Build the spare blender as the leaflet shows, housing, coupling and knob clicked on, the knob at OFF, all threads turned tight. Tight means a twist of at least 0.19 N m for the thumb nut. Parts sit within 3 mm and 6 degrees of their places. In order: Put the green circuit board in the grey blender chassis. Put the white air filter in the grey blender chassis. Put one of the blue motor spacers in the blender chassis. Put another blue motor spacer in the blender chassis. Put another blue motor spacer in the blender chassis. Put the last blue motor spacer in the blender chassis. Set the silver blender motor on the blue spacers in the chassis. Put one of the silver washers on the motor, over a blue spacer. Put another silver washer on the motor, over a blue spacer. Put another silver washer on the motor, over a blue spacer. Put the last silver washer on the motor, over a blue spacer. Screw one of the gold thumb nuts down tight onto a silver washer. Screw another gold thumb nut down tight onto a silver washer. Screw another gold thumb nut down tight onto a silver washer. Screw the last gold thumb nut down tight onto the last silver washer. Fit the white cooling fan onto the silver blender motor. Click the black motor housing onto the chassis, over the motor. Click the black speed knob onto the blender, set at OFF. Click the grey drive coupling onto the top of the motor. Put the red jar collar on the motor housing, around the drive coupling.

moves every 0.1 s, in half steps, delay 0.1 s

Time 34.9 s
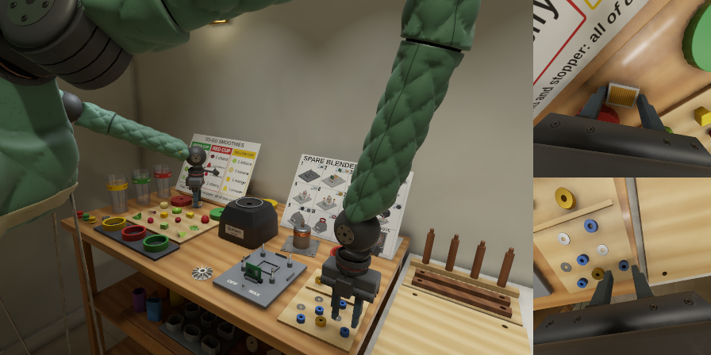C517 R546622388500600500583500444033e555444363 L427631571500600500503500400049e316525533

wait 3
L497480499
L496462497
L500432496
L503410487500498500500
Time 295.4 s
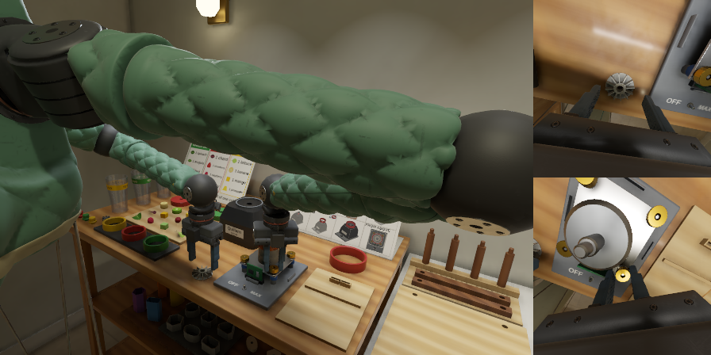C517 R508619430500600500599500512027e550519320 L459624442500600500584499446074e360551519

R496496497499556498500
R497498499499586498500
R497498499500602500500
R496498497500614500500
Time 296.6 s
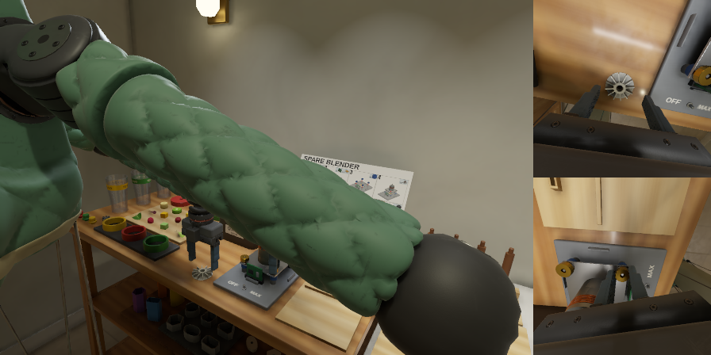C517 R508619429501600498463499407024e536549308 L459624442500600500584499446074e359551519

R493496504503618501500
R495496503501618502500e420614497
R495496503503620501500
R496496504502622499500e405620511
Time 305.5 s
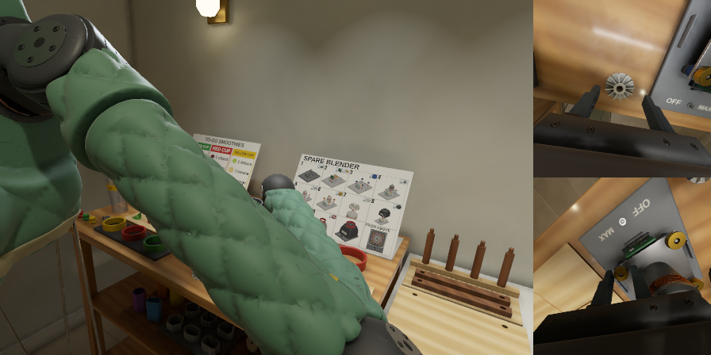C517 R508619430499600499434500575030e525565305 L459624442500600500584499446074e360551519

R498494496501380502500
R499496498501378502500
R497496499503382501500
R497496499502382499500
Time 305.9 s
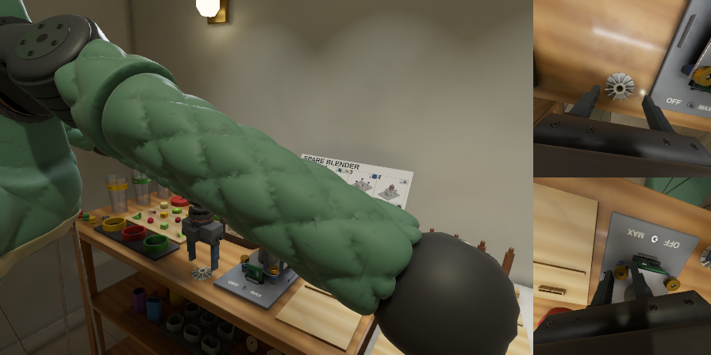C517 R508619429499600499400499498030e539543310 L459624442500600500584499446074e360551519

R497496499500382500500
R497496499500378500500
R499496498501378502500
R498496496501380502500e523448529
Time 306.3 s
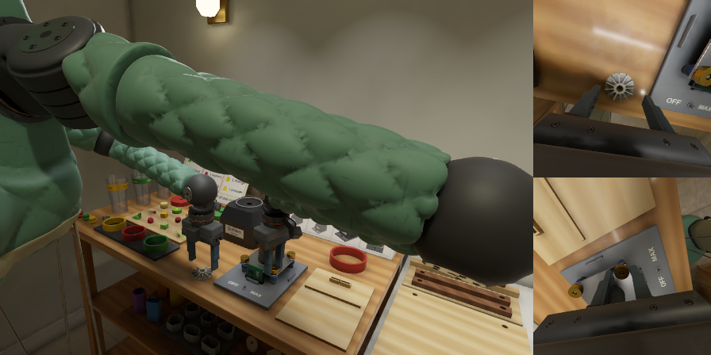C517 R508619430500600499437499423030e547528316 L459624442500600500584499446074e360551519

R498496496500382500500
R496496497502382499500
R497496499500386500500
R497496499500384500500e514470524
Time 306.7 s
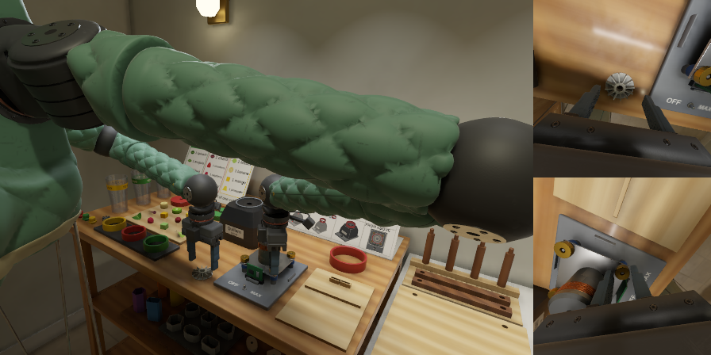C517 R508619430500600499518499402030e550520319 L459624442500600500584499446074e360552519

R497496499500384500500
R496498497500388500500
R497498499500386500500e511480517
R497496499500396500497
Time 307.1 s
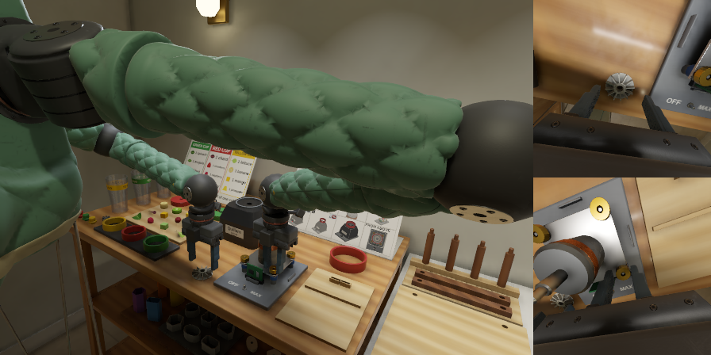C517 R508619430500600500585500447030e551516321 L459624442500600500584499446074e360551519

R496496497500412500500e498510501
R497496499500436500500e492530488
R497496499501468502500
hold
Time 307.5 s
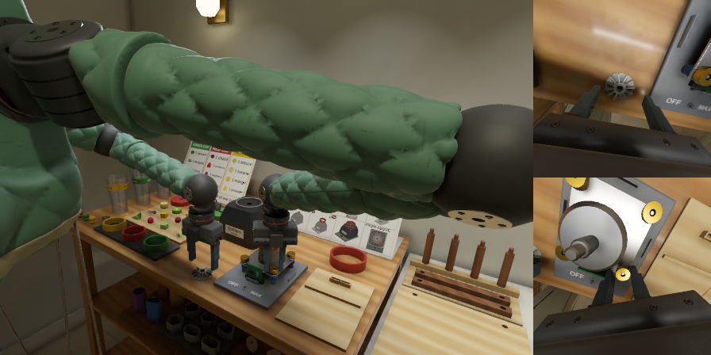C517 R508619430500600500600500508027e550518320 L459624442500600500584499446074e360551519

hold
hold
hold
hold
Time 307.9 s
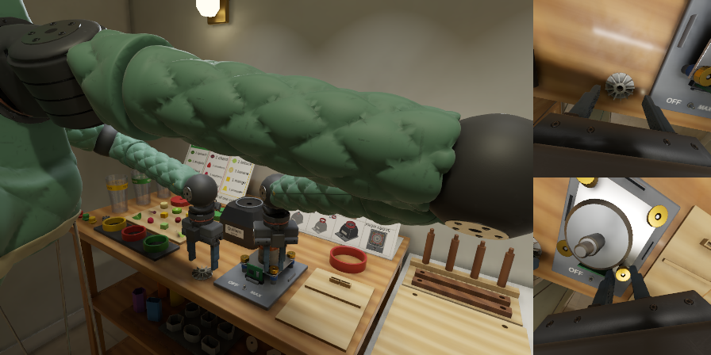C517 R508619430499600500599501513027e550519319 L459624442500600500584499446074e360551519

R498498496501524497488
R496498497499552498500
R496496497500580500500e499510503
R495496498500602500500
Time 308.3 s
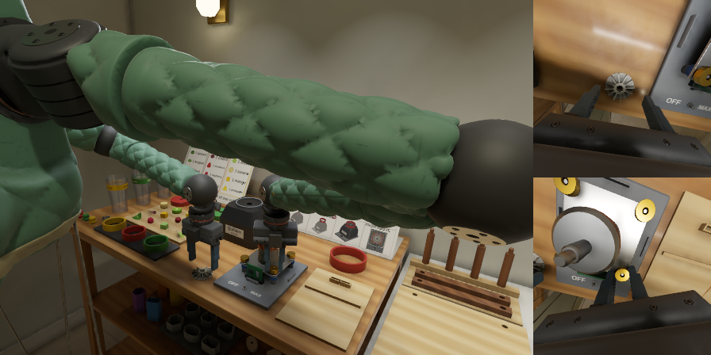C517 R508619430500600500599500488024e549521319 L459624442500600500584499446074e360551519

R495496498500612500500
R495496498500614500500
R494496496500612500500
R492496497500614500500
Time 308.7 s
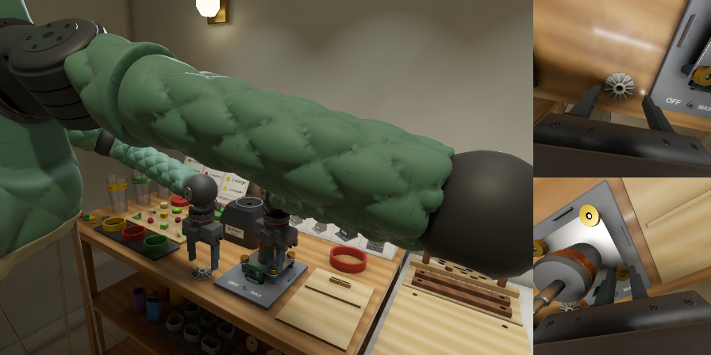C517 R508619430500600499561499421024e547527316 L459624442500600500584499446074e360552519

R493496499500612500500
R493496499500614500500
R493498499501612502500
R494498501501614502500
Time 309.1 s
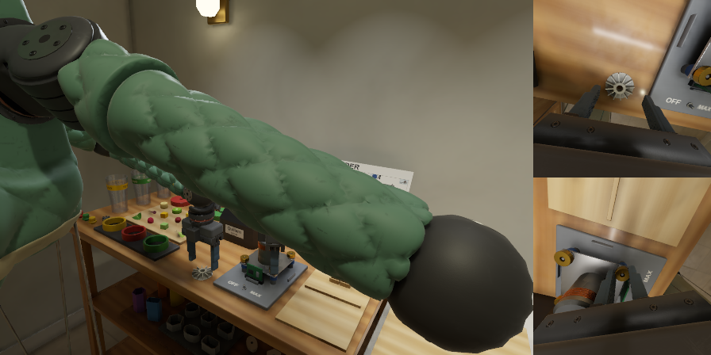C517 R508619429501600499485499401024e540542310 L459624442500600500584499446074e360552519

R492498502500614500500
R492498502502612499500
R493498504503610501500e428606491
R493498504503608501500e421608494
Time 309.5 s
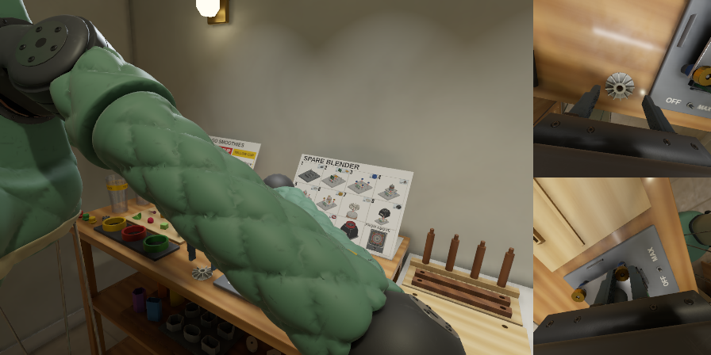C517 R508619429500600498418499443024e529560306 L459624442500600500584499446074e359552519

R493498504503594501500e452568502
R496498504503574501500e482526504
R496498504503562501500e493512504
R496498504502556499500e502500504
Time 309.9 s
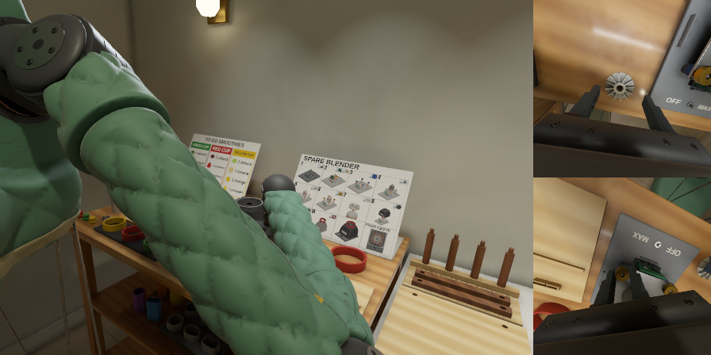C517 R508619429499600498400499502024e519574305 L459624442501600500584499446074e360552519

R496498504502556499500e495510503
R496498504502556499500e496508502
R497498504502556499500e501504502
R497496504502556499500e493512504
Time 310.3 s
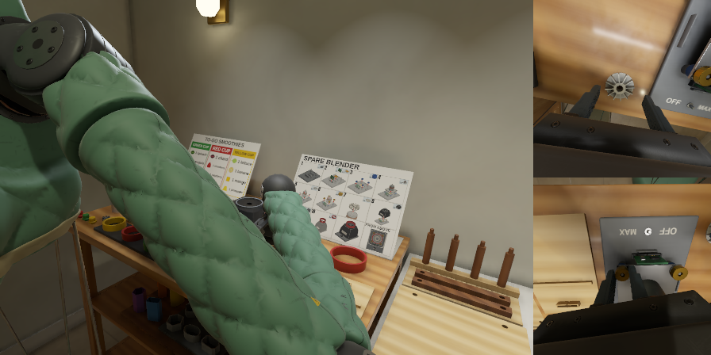C517 R508619429499600498409500541024e518575305 L459624442500600500584499446074e360551519

R497496504502556499500e499506503
R497496504502556499500e497506504
R497496504502556499500e496510504
R497496504502556499500e500502504
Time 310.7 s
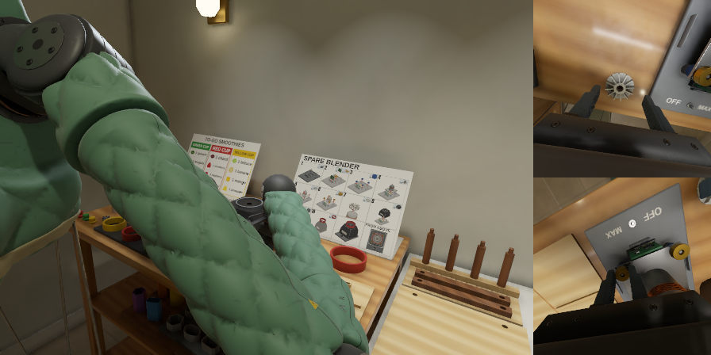C517 R508619429498600499432500573024e517575305 L459624442500600500584499446074e360552519

R497496504501556497500e506496504
R497496504501554497500e513488505
R496496502502542499500e508496503
R496496500503528501500
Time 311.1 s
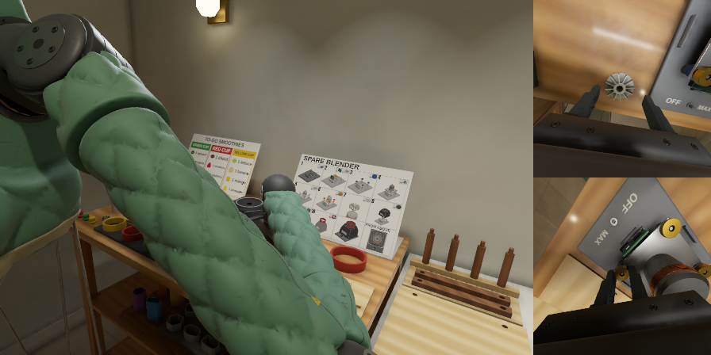C517 R508619429499600499464501593023e518575305 L459624442500600500584499446074e360551519

R497496499500498500500
hold
R497496499
hold
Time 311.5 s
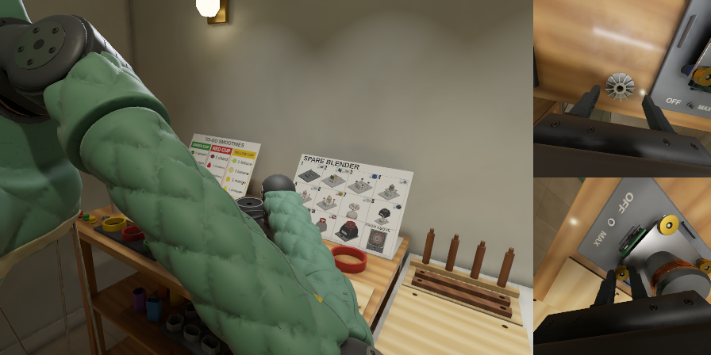C517 R508619429499600499466501594023e518574305 L459624442501600500584499446074e360552519

hold
R497496499500508500500
R497496499500516500500
hold
hold
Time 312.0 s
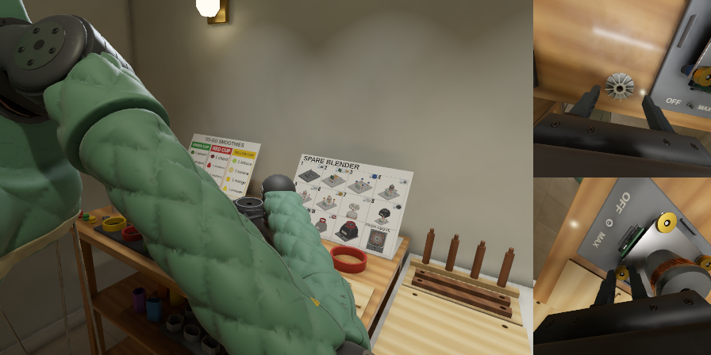C517 R508619429499600499472501596023e518575305 L459624442500600500584499446074e360552519

hold
R497496499500516500500e506496504
R496496497500526500500e515484504
R496496497500520500500
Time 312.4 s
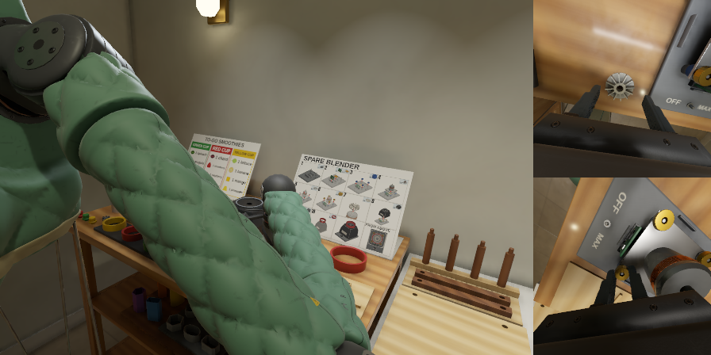C517 R508619429499600499478501598023e518575305 L459624442500600500584499446074e360552519

hold
hold
R497496499500502500510
hold
hold
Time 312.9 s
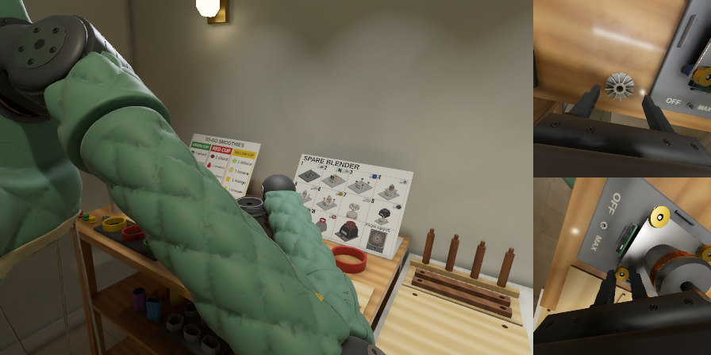C517 R508619429499600499483501599023e519573304 L459624442500600500584499446074e360552519

hold
R497496499 L497500499
R497486499 L496508500
R499472498 L495518503
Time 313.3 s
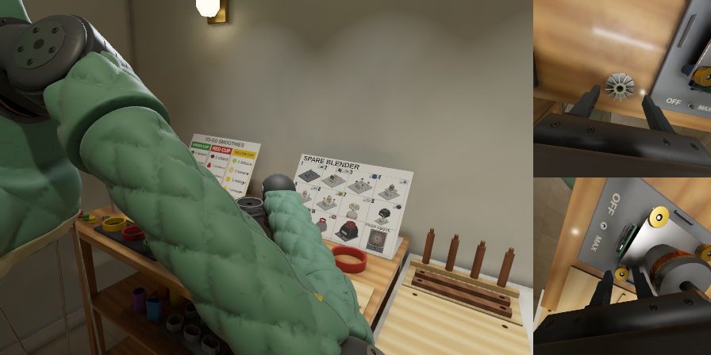C517 R508619429499600499484501599033e519573305 L459625442500600500584499446074e360552519

R501446497e529468510 L495528503
R504424500e555432513 L494532501
R524414508e559432520 L496526500
R548422516500500500493e552440523 L497514499500500500473
